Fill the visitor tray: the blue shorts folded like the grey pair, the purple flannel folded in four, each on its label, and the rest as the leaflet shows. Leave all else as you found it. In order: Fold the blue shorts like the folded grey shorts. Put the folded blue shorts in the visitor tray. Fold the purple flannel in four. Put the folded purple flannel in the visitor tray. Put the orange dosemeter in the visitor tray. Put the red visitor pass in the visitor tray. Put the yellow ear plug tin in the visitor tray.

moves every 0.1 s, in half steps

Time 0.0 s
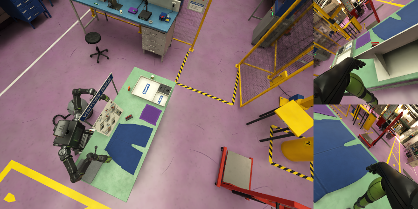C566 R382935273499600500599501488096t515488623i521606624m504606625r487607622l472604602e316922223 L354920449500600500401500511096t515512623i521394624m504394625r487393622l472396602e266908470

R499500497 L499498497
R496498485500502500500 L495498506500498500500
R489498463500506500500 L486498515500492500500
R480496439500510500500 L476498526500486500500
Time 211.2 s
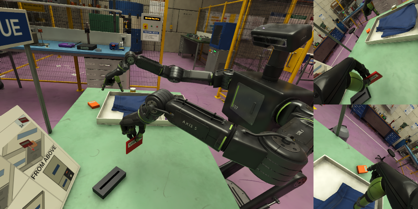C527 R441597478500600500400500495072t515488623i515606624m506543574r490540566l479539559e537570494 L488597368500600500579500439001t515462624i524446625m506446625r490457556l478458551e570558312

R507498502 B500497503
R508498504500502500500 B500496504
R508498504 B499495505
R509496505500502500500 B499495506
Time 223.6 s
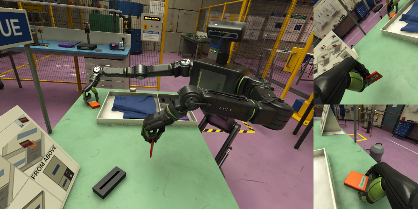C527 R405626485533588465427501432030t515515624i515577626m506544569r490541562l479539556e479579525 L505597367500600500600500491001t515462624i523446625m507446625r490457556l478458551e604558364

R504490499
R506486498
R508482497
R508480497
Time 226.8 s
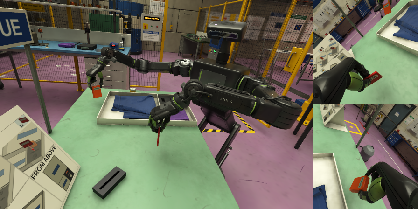C527 R415595480502600497428500431029t514517624i515576625m506545563r490543556l478542551e483575545 L511596383500600500600500495000t515462624i522446626m507446625r490457556l478458551e608556363

R536466507517498515500 L512496526
R546470510515496513500 L514496527500498500500
R551474511513494513500 L514496527500496500500e503488500
R555478513510494510500 L515494526
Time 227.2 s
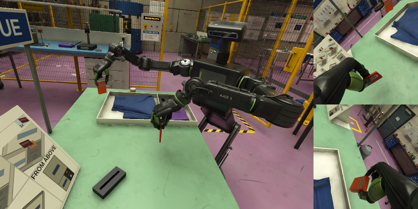C527 R424589483492599508430500428029t514517624i515576625m506546563r490543556l478542551e485572551 L513596388500600500600500497000t515462624i522446626m507446625r490457556l478458551e609555362

R558480513509496508500 L514494527
R558484513509496508500 L514496527503498500500
R560490512509496508500 L514496527
R560492512509496508500 L512496526500498500500
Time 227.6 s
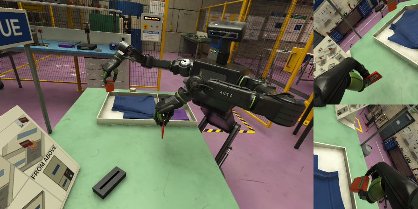C527 R436587486485598514432500426029t514517624i515576625m506546563r490543556l478542551e490569559 L516595394500600501600500498000t515462624i522446626m507446625r490457556l478458551e610554362

R559494515505494506500 L514494527
R558498516501492502500 L514496527500498500500
R558498519499494498500 L514496527500496500500
R559498517500494497500 L514496527
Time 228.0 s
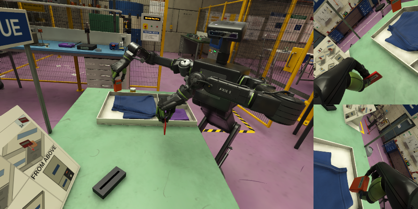C527 R448587490482597515436500423029t514517624i515576625m506546563r490543556l478542551e496563568 L518595400500600500600500501000t515462624i522446626m507446625r490457556l478458551e609553363

R558496516500494500500 L512494526500498500500
R555498516500494500500 L512494526500498500500
R552500515500494500500 L513496523500498500500
R548500513500494500500 L512496521500498500500e495488504
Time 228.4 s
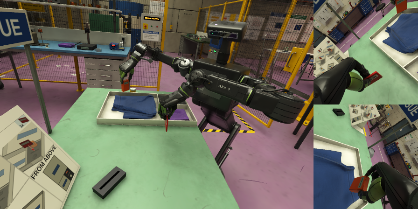C527 R459587493481597514439500421029t514517624i515576625m506546563r490543556l478542551e504556575 L520594405500600500600500502000t515462624i522446626m507446625r490457556l478458551e608552363

R540498512499496498500 L509496518
R530498510500496497500e521492517 L508498514
R516498505 L505498506
hold
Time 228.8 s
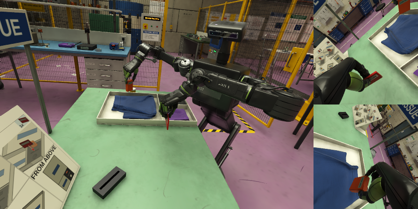C527 R464587494482597514441500419029t514517624i515576625m506546563r490543556l478542551e508554579 L521594408500600500600500502000t515462624i522446626m507446625r490457556l478458551e608550364

L502498499
hold
Lt502478490
hold
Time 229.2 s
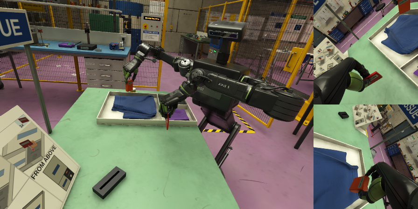C527 R464587494482597514441501419029t514517624i515576625m506546563r490543556l478542551e508554579 L521594408500600500600500502000t515462624i522446626m507446625r490457556l478458551e608550364

R500498500
hold
hold
R502496499500500503500
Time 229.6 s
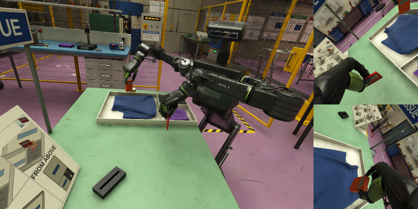C527 R464588494482597514441500419029t514517624i515576625m506546563r490543556l478542551e508554579 L521594408500600500600500502000t514462624i522446626m507446625r490457556l478458551e608550364

hold
hold
R502498499 L502498499500498500500
R502498496 L503498498 B499500499
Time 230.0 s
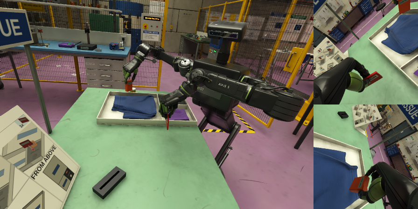C527 R464588494481597514441500419029t514517624i515576625m506546563r490543556l478542551e508554579 L521594408500600500600500503000t514462624i522446626m507446625r490457556l478458551e608550364

R499498493 L504498495 B499500497
R500496490500498500500 L505498494 B498500496
R499496486 L504498492500498500500 B498500495
R498496484500498500500 L504498489500496500500 B497501493
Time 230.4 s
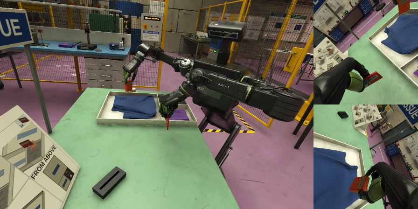C527 R464587494481597514441500419029t514517624i515576625m506546563r490543556l478542551e507556579 L521594408500600500600500503000t514462624i522446626m507446625r490457556l478458551e608550364

R495498481500496500500 L505498486498496501500 B497501492
R494496476500496500500 L508498484498496501500 B496501491
R495496474500496500500 L508498481500496500500 B495500490
R494498472500494500500 L508498481500496500500 B495501488
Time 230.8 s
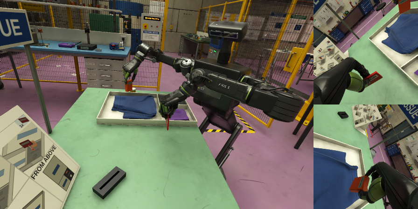C527 R464588494482597514441500419029t514517624i515576625m506546563r490543556l478542551e506559578 L521594407500600500600500503000t514462624i522446626m507446625r490457556l478458551e608550364

R491496469t503526494 L508496481500494500500 B495501487
R490496465500494503500 L507498477500494500500 B494501485
R492496461501494502500 L506498472501494502500 B493501485
R491496462500494500500 L508498474500494500500 B493501484
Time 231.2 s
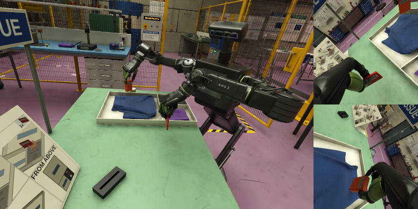C527 R463588494482597514441500419029t515517624i515576625m506546563r490543556l478542551e505565576 L521594407500600500600500503000t514462624i522446626m507446625r490457556l478458551e608551364

R490496457500492500500 L511496471500494500500 B493501483
R487498454498492501500 L510498470500492500500 B492501481
R488498451500492500500 L510498470500492500500 B491501481
R488496451501492502500 L511498469500492500500 B491502480
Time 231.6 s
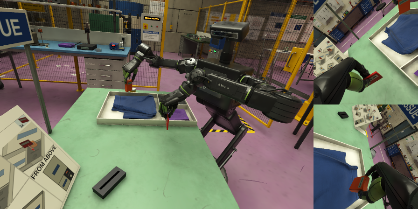C527 R463588494482597514441500419029t515517624i515576625m506546563r490543556l478542551e505571574 L521594408500600500600500503000t514462624i522446626m507446625r490457556l478458551e608552364

R486496450500492503500 L511498466500492500500 B491502479
R487496447498492501500 L512498463500490500500 B491502478
R486496445500492500500 L510498464500490500500e522496493 B491501478
R484498444500492500500 L509498463500492500500e521496494 B490501477
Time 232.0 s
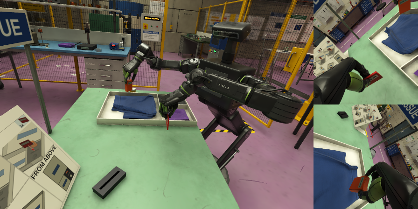C527 R463587494482597514441500419029t515517624i515576625m506546563r490543556l478542551e507574571 L521594408500600500600500503000t514462624i522446626m507446625r490457556l478458551e608552364

R483496442498490501500 L511498461498492501500e522502493 B490502476
R486496443500490500500 L513496462498490501500e524502492 B490502476
R485496441501490502500 L512496460500490500500 B490502476
R483498439500490503500 L511498459500490500500 B489502476
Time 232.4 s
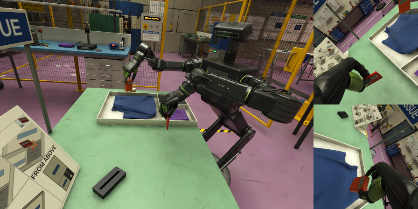C527 R463588494482597514441500419029t515517624i515576625m506546563r490543556l478542551e511576568 L521594407500600500600500503000t514462624i522446626m507446625r490457556l478458551e608552365

R483498439498490501500 L512498460500490500500 B489502475
R483496439500490500500 L512498460500490500500 B489502475
R483496439500490500500 L512496460500490500500 B490502475
R482498438498490501500 L511498459500490500500 B490502475
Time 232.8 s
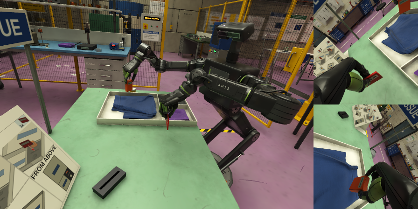C527 R463588494482597514441500419029t515517624i515576625m506546563r490543556l478542551e516576566 L521594407500600500600500503000t514462624i522446626m507446625r490457556l478458551e608553365

R481496439498490501500 L511498459500490500500 B489501475
R482498441501490502500 L511498459500490500500 B489501475
R485496441500490503500 L512496463498490501500 B489502476
R485496441498490501500 L511498461498490501500 B490502476
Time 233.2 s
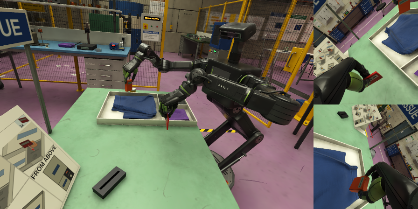C527 R463588494481597514441500419029t515517624i515576625m506546563r490543556l478542551e522575563 L521594408500600500600500503000t514462624i522446626m507446625r490457556l478458551e608554365

R483498442500490500500 L511500459500490500500 B490502476
R483496442500492500500 L511498461500492500500t503479491i499512494e522498493 B490502476
R483498445500492500500 L510498464500492500500e522496493 B490502477
R486496445498490501500 L511496466500490500500 B490501477
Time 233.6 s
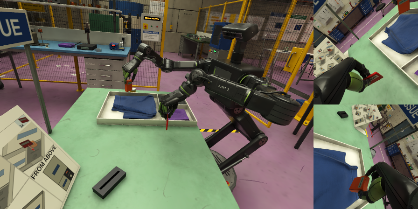C527 R463587494482597514441501419029t515517624i515576625m506546563r490543556l478542551e528573559 L521594407500600500600500503000t515462624i524447625m507446625r490457556l478458551e609554366

R486496450498490501500 L510496467500490500500i497510496 B491501478
R485498451500492503500 L508498468500492500500 B491502479
R485498451501492502500 L508498468500492500500 B491502480
R488498451500492500500 L508498468500492500500 B491501480
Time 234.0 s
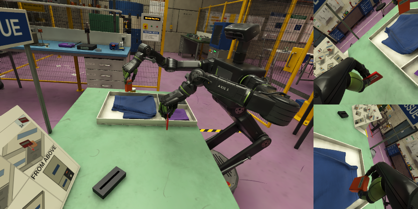C527 R463588494482597514441501419029t515517624i515576625m506546563r490543556l478542551e534570555 L520594407500600500600500503000t515462624i524447625m507446625r490457556l478458551e609555366

R488494456498492501500 L510496470498492501500 B492501481
R488496461498494501500 L509496475498494501500 B493501482
R488498461500494500500 L507498477500494500500 B493501483
R489498463500494500500 L506498475500494500500 B493501484
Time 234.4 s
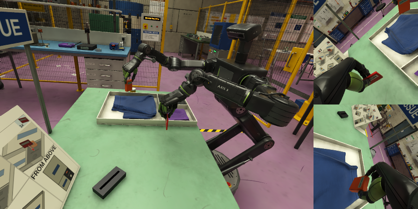C527 R463588494482597514441501419029t515517624i515576625m506546563r490543556l478542551e540567551 L520594408500600500600500503000t515462624i524447625m507446625r490457556l478458551e608556366

R491498466498494501500 L507496479500494500500 B493501486
R492496471500494503500 L508496481500494500500 B494501487
R492496473501496502500 L507496482500494500500 B495501488
R492498476500496500500t501526494 L505498484 B495501488
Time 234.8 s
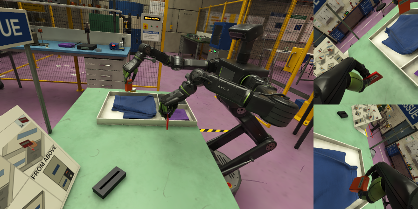C527 R463587494481597514441500419029t515517624i515576625m506546563r490543556l478542551e544564546 L520594407500600500600500503000t515462624i524447625m507446625r490457556l478458551e608556366

R493498478500496500500 L505498486500496500500 B496501490
R497496482498496501500 L504496489 B497501491
R498496484 L504496492498498501500 B497500493
R497498490500498500500 L502498493500498500500 B497500494
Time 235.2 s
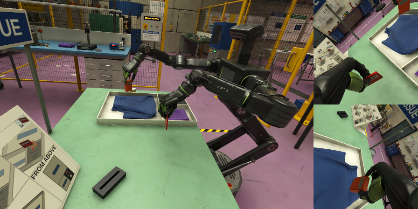C527 R463588494482597514441500420029t514517624i515576625m506546563r490543556l478542551e548561543 L520594408500600500600500502000t515462624i524447625m507446625r490457556l478458551e608557366

R499496493 L505498496500498500500 B498500496
R501496494 L505496496 B499501496
L503498498
hold
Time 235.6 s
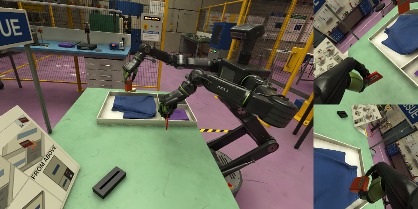C527 R463587494482597514440500420029t514517624i515576625m506546563r490543556l478542551e549559541 L520594407500600500600500502000t515462624i524447625m507446625r490457556l478458551e608557366

R502498503
hold
hold
R504498502500498500500
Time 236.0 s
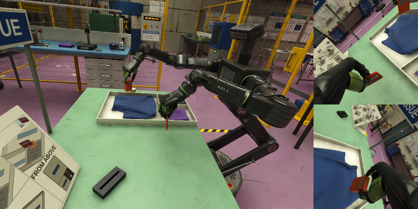C527 R463587494481597514440500420029t514517624i515576625m506546563r490543556l478542551e549560541 L520594408500600500600500502000t515462624i524447625m507446625r490457556l478458551e608557366

hold
hold
hold
R519498508500494500500
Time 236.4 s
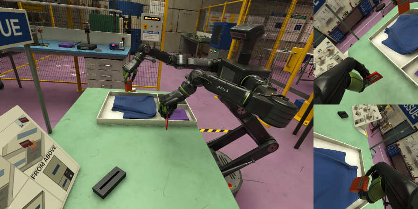C527 R463587494481597514441500419029t514517624i515576625m506546563r490543556l478542551e549559540 L520594407500600500600500502000t515462624i524447625m507446625r490457556l478458551e608557366

R534498514500490500500
R549500520500484500500
R560500522500480500500
R566502523500478500500
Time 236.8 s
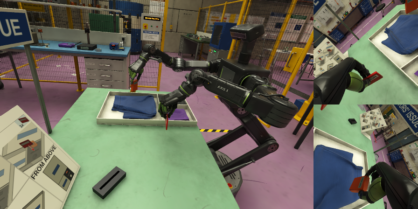C527 R474588498479597512452500412029t514517624i515576625m506546563r490543556l478542551e549568553 L520594408500600500600500502000t515462624i524447625m507446625r490457556l478458551e608557366

R564502521500478500500
R563502519500478500500
R563504519500478500500 Lt504479492i497511495m499511494
R562506518500478500500
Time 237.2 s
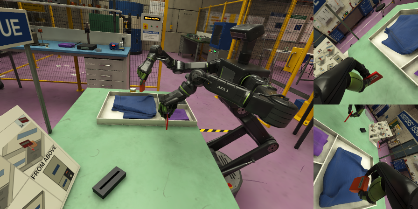C527 R487589501477597508467500406029t514517624i515576625m506546563r490543556l478542551e551576565 L520594407500600500600500502001t515462624i523447625m507446625r490457556l478458551e608557366

R563506517500478500500
R563508517500478500500
R563508517499478498500e516518541
R562508515500478497500
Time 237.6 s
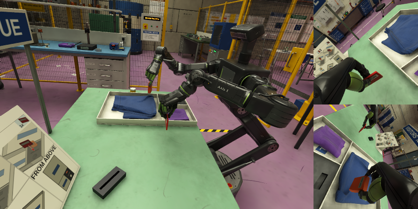C527 R500591504476597504483500402029t514517624i515576625m506546563r490543556l478542551e555581574 L520594407500600500600500502001t515462624i523447625m507446625r490457556l478458551e608557366

R562510515502478499500
R564510514500480500500
R563510512500484500500
R563514509500486500500 Li498512495m498512493
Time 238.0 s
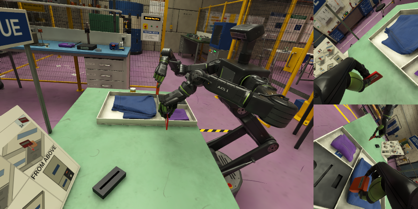C527 R513594507475597502496501400029t514517624i515576625m506546563r490543556l478542551e559585581 L520594408500600500600500502001t515462624i523447625m507446625r490457556l478458551e608557366

R561516506500486500500
R552522505500488500500
R541528504500490500500 Lt503478491i497510495
R525528503
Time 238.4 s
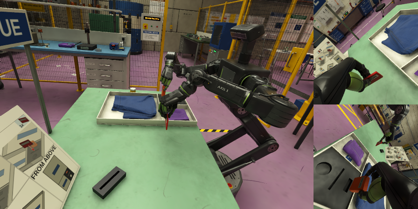C527 R523600507474597500505501400029t514517624i515576625m506546563r490543556l478542551e563590586 L520594408500600500600500502000t516462624i524447625m508447624r490457556l478458551e608557366

R514524502t503526494
R507514502500498497500
hold
R501498502500500500500
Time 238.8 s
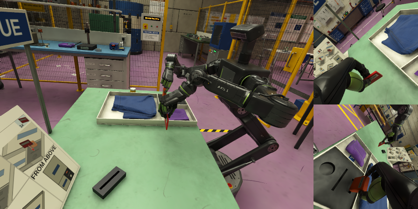C527 R524602507475597499506501400029t514517624i515576625m506546563r490543556l478542551e564592587 L520594408500600500600500502001t516462624i524446625m508447624r490457556l478458551e608557366

hold
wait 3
R502498503
R501500504
hold
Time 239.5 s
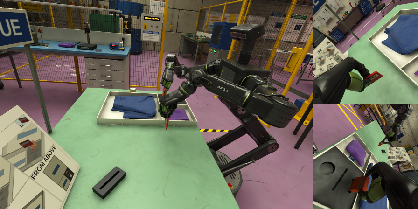C527 R524603508475597500505501400029t515517624i515576625m506546563r490543556l478542551e565592587 L520594408500600500600500502001t516462624i524446625m508447624r490457556l478458551e608557366

hold
hold
R501502502
R500506503
R498510504
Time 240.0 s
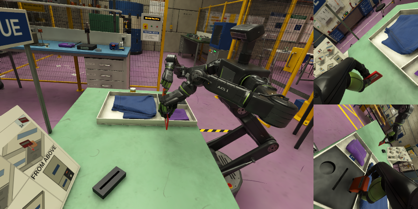C527 R524604508475597500505501400029t515517624i515576625m506546563r490543556l478542551e565593588 L520594408500600500600500502001t516462624i524446625m508447624r490457556l478458551e608557366

R500508503
R501506502
R501504502
hold
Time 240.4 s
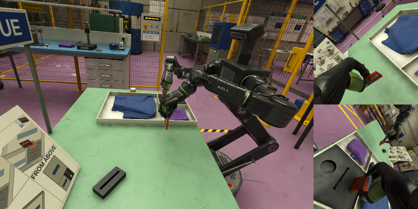C527 R524606508475597500505501400029t515517624i515576625m506546563r490543556l478542551e565594588 L520594408500600500600500502001t516462624i524446625m508447624r490457556l478458551e608557366

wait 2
R502500503
R502502503
R501502502
R503502500
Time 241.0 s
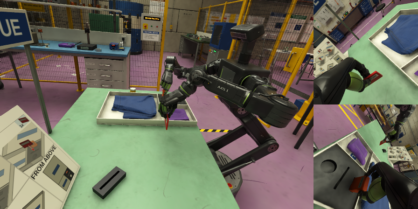C527 R524606508475597500505501400029t515517624i515576625m506546563r490543556l478542551e566594588 L520594408500600500600500502001t516462624i524446625m508447624r490457556l478458551e608557366

R503504500
R501506502
R501508502
R502508503
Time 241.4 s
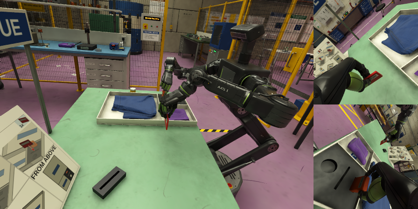C527 R524608508475597500505501400029t515517624i515576625m506546563r490543556l478542551e566595588 L520594408500600500600500502001t516462624i524446625m508447624r490457556l478458551e608557366

R504506502
R503504500
R501504502
R501504502
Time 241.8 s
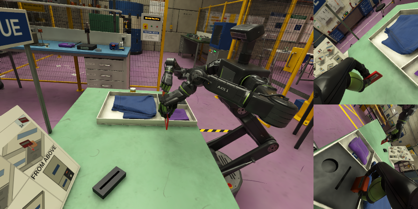C527 R524610508475597500505501400029t515517624i515576625m506546563r490543556l478542551e567596588 L520594408500600500600500502001t516462624i524446625m508447624r490457556l478458551e608557366

R501504502
hold
R501500502 Li498510496m497511494
R501500502
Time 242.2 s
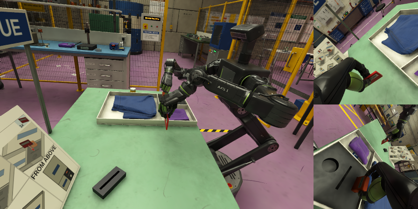C527 R524611508475597499505501400029t515517624i515576625m506546563r490543556l478542551e567596589 L520594408500600500600500502001t516462624i524446625m507447624r490457556l478458551e608557366

hold
R501500502 Lt503478491m500508496
R501500502
hold
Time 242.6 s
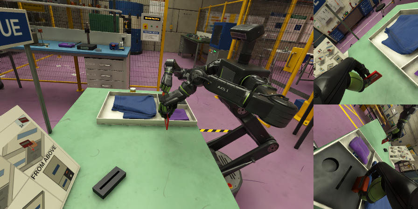C527 R524611508475597499505501400029t515517624i515576625m506546563r490543556l478542551e567596589 L520594408500600500600500502001t515462624i524446625m504447625r490457556l478458551e608557366

R504500502
hold
R501502502
hold
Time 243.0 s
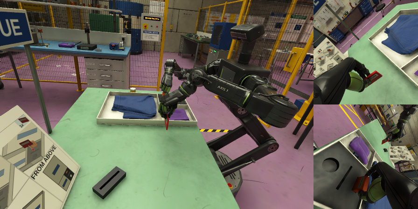C527 R524611508475597499505501400029t514517624i515576625m506546563r490543556l478542551e567596589 L520594408500600500600500502001t515462624i524446625m505447625r490457556l478458551e608557366

R501498502
hold
hold
Lt502478491
hold
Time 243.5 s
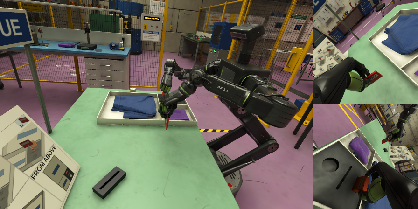C527 R524611508475597499505501400029t515517624i515576625m506546563r490543556l478542551e567596589 L520594408500600500600500502001t515462624i524446625m505446625r490457556l478458551e608557366

hold
Rt502524494i503478495
Rt500511499i501490499
Rt500499500i500501500
Rt500497500i500502500
Rt500496500i500504500
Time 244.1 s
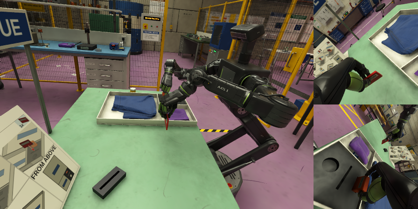C527 R524611508475597499505501400033t514514624i515578625m506546563r490543556l478542551e567596589 L520594408500600500600500502001t515462624i524446625m505446625r490457556l478458551e608557366

Rt500490500i500510500m500499504r500499502l500499501
Rm500499506r500498506l501498505
Rt501495500i501505500m500500506r500499504l500499503
Rm500500506r501497504l501498505
